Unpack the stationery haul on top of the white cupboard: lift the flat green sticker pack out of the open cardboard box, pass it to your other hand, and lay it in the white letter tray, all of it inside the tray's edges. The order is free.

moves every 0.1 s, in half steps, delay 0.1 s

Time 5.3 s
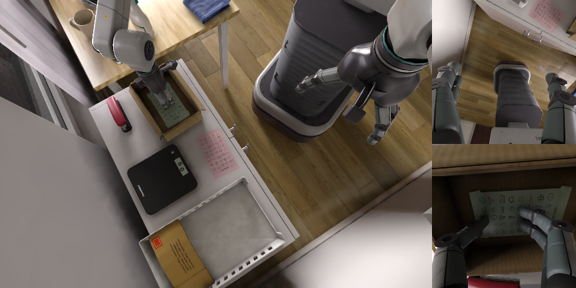C574 R445677342501600498557498418046t500468646i512531647m488531647e454583431 L548598294500600500420500560126t500575645i512426647m488426647e641555287

R502496501
hold
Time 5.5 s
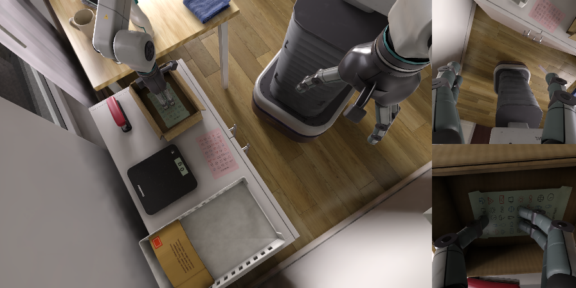C574 R445677342501600498557498418046t500468646i512531646m488531646e454584430 L549598294500600500420500560126t500575645i512426647m488426647e641555287

hold
hold
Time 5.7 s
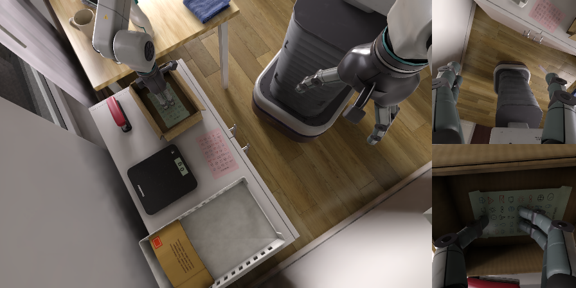C574 R445677341501600498557498418046t500468646i512531646m488531646e454584430 L548598294500600500420500560126t500575645i512426647m488426647e641555287

hold
hold
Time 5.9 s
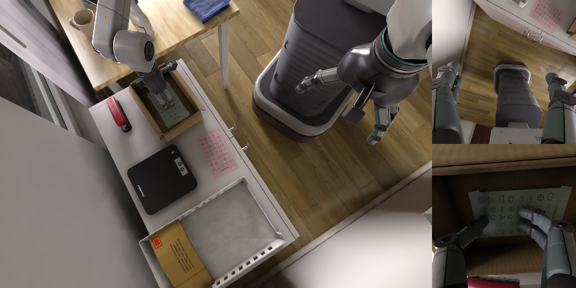C574 R445677341501600498557498418046t500468646i512531646m488531646e454583430 L549598294500600500420500560126t500575645i512426647m488426647e641555287

R503498503
R502500501
R502500501
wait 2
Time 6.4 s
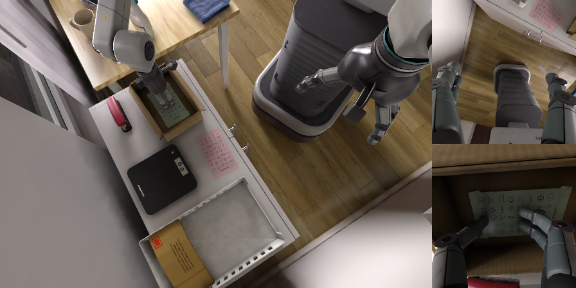C574 R445677341501600498557498418046t500468646i512531646m488531646e454584430 L549598294500600500420500560126t500575645i512426647m488426647e641555287

Rt500505500i500495500m500495500
R502502501
Rt500505500
Rt500505500i500495500m500495500
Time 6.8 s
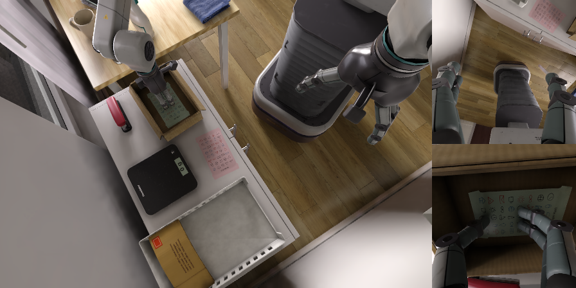C574 R445677341501600498557498418041t500470646i512528646m488528646e454584430 L549598294500600500420500560126t500575645i512426647m488426647e641555287

Rt500505500i500496500m500495500
Rt500506500i500495500
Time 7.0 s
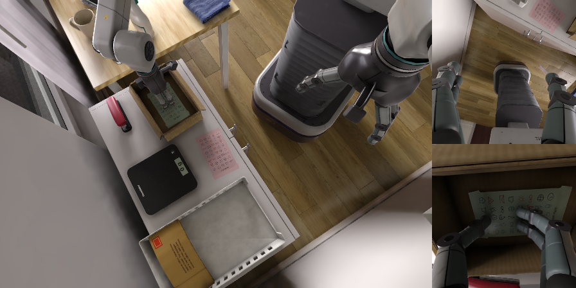C574 R445677341501600498557498418037t500472646i512526646m488526646e454584430 L549598294500600500420500560126t500575645i512426647m488426647e641555287

Rt500506500i500495500m500495500
Rt500506500i500495500m500495500
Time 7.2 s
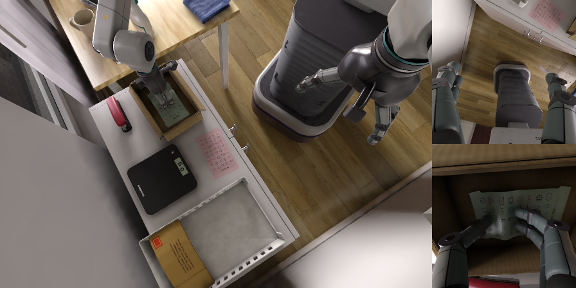C574 R445677341501600498557498418032t500474646i512524646m488524646e454584430 L549598294500600500420500560126t500575645i512426647m488426647e641555287

Rt500506500i500495500m500495500
R502502504t500506499i500495500m500495500
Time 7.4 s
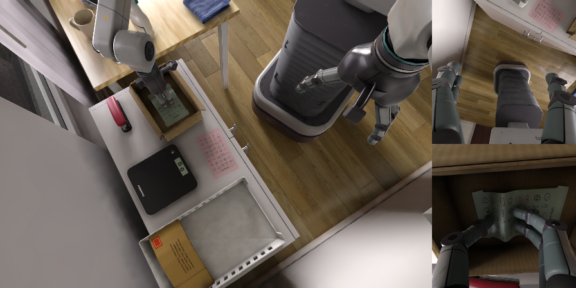C574 R445677341501600498557498418027t500477646i512521646m488521647e454584430 L549598294500600500420500560126t500575645i512426647m488426647e641555287

Rt500506499i500495500m500495500
Rt500506500i500495500m500495500
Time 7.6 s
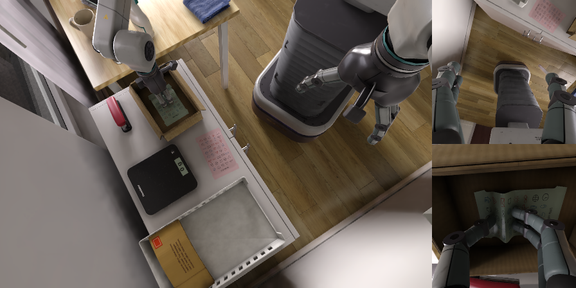C574 R445677342501600498557498418022t500480646i512519646m488519647e454584430 L549598294500600500420500560126t500575645i512426647m488426647e641555287

Ri500495500m500495500
Rt500505500i500495500m500495500
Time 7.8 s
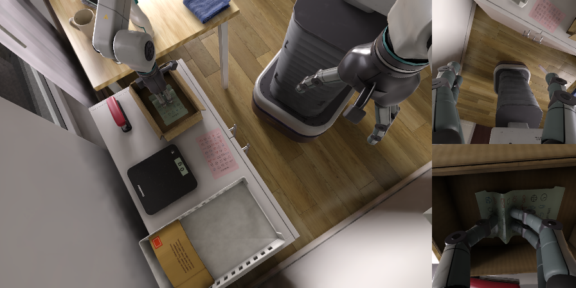C574 R445676341501600498557498418017t500483646i512516646m488516647e454584430 L549598294500600500420500560126t500575645i512426647m488426647e641555287

R502502501t500506500i500495500m500495500
Rt500506500i500495500m500495500
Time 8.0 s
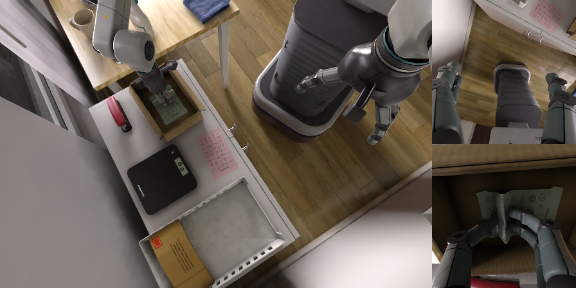C574 R445676341501600498557498418011t500485646i512514647m488514647e454584430 L549598294500600500420500560126t500575645i512426647m488426647e641555287

Rt500506500i500495500m500495500
Rt500501499i500494500m500494500
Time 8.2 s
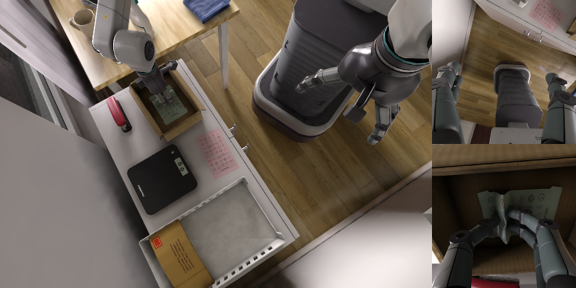C574 R445676341501600498557498418010t500486647i512513647m488513647e454584430 L549598294500600500420500560126t500575645i512426647m488426647e641555287

Ri500493499m500493499
Ri500493499m500497499
R502502504i500493499
R500502506i500498499m500498499
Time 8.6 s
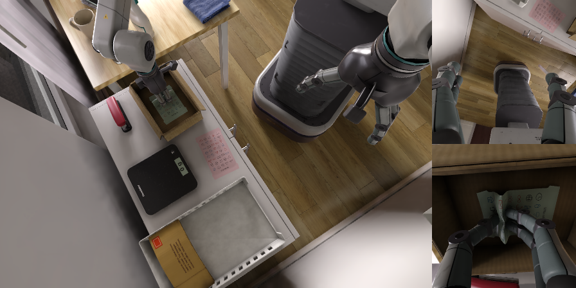C574 R445676341501600498557498418009t500484646i512510647m488510647e454584430 L549598294500600500420500560126t500575645i512426647m488426647e641555287

Rt500506498i500496498m500495499
Rt500509497i500494497m500493498
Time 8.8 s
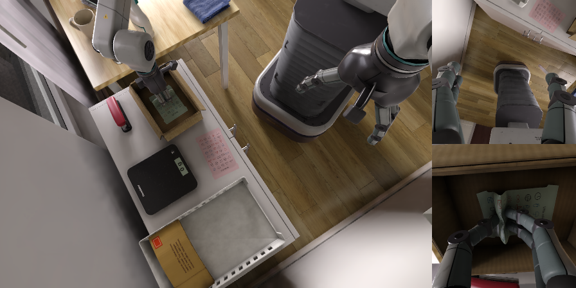C574 R445676341501600498557498418008t500484646i512509647m488510647e454583431 L549598294500600500420500560126t500575645i512426647m488426647e641555287

Rt500511496i500492497m500491497
Ri500492497
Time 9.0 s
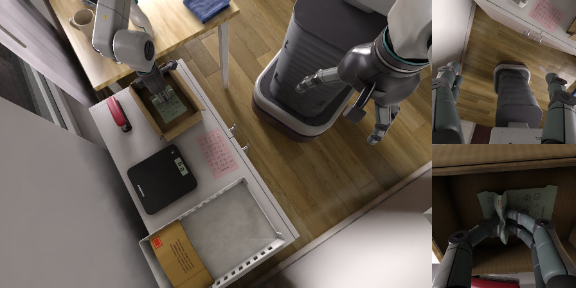C574 R445676341501600498557498418006t500486646i512509647m488509647e454583431 L549598294500600500420500560126t500575645i512426647m488426647e641555287

hold
hold
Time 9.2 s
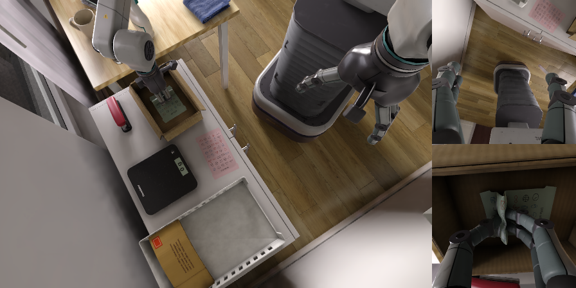C574 R445676341501600498557498418003t500488645i512508647m488507646e454583431 L549598294500600500420500560126t500575645i512426647m488426647e641555287

R502500501 L497500503500498503500t500497500i500503500m500503500
R503496503 L491500508499494507500t500492500i500509500m500509500
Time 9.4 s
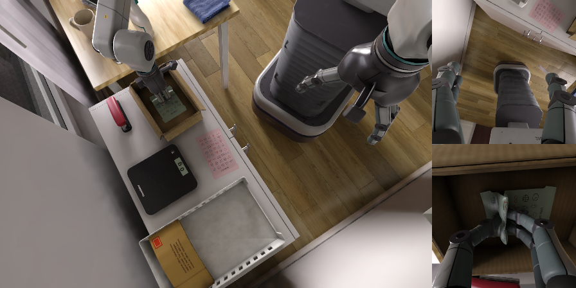C574 R445676341501600498557498418003t500488645i512508647m488507646e454583431 L548598294500600500420500560126t500575645i512426647m488426647e641555287

R503486503498500499500 L481502513500488513500t500488500i500512500m500512500
R500474503497500497500 L472506518500482518500t500489500i500511500m500511500
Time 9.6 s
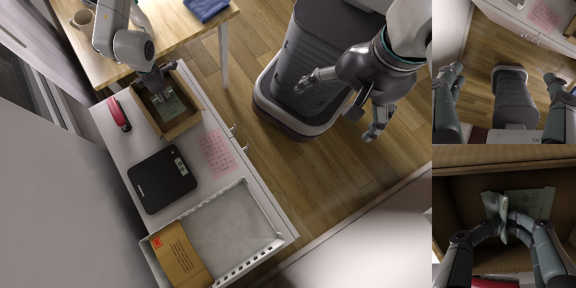C574 R445676342501600498557498418003t500488645i512508647m488507646e454583431 L547599295497600500418498557121t500570646i512432647m488432647e641555287

R502450501494498495500 L464510524501478524500t500491500i500511500m500511500
R503430500488498490500 L458510528502476528500t500493500i500511500m500511500
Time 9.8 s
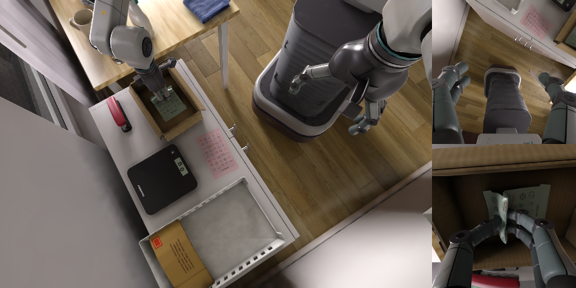C574 R445673342502600497557496418002t500488645i512508647m488507646e454583432 L543600297490599500415491551106t500562646i512439647m488439647e642556286

R505418497482498485500i500493497 L456510528502474528500t500495500i500511500m500511500
R505418497475498479500 L454510527501474530500t500495500i500511500m500511500
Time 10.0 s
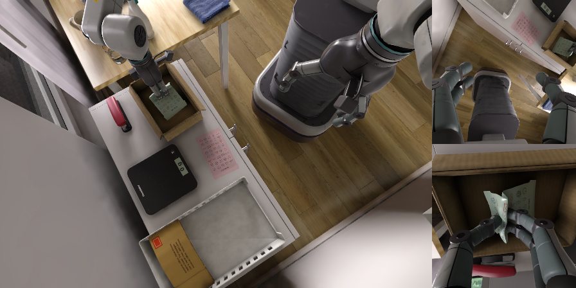C574 R445665341506599491557489419002t500488645i512508647m488507646e454582436 L538601300480598499412482543096t500558646i512446647m488446647e642557286

R506420492471498478500 L454510527501474530500t500494500i500511500m500511500e497500500
R506430492471498478500 L456512528501474530500t500492500i500511500m500511500
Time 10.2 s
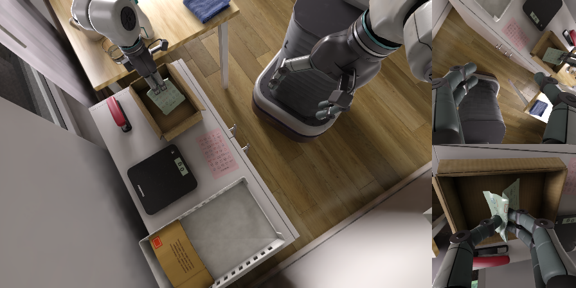C574 R446657340514597482557477421002t500489645i512508647m488507646e454582442 L533602303470595497410473535087t500556646i512452647m488452647e642557286

R509432489472496477500 L456512528501472530500t500491500i500510500m500510500
R510438488472496477500e500508518 L456512528502474528500t500491500i500505500m500505500
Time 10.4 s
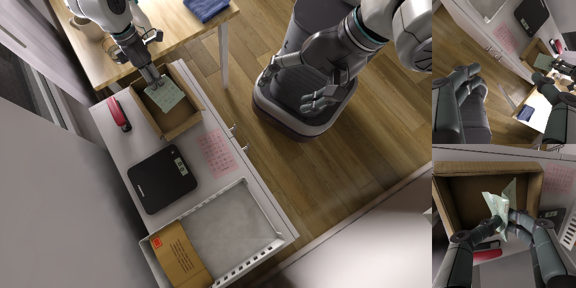C574 R446650339522594472555465424002t500489645i512508647m488507646e454583447 L527604306460592494411463526076t500551646i512458647m488458647e642557286

R513440485472498477500 L454512527501474530500t500491500i500504500m500504500
R514444483471498478500 L454512527501474530500t500491500
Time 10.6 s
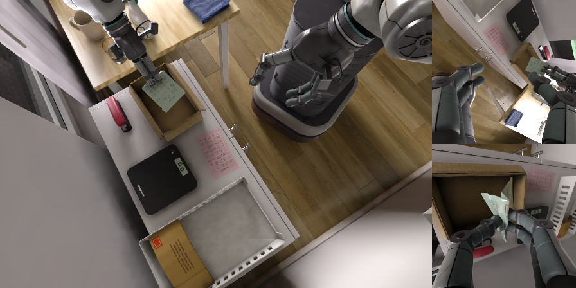C574 R448642337532587461552450431001t500489645i512508647m488507646e454584451 L521605309450586489414451515066t500544646i512462647m488462647e640556286

R517448483471496478500 L456510528500474528500t500503500i500501500m500501500
R517448480471496478500 L454512530500474528500t500493499i500508499m500508499
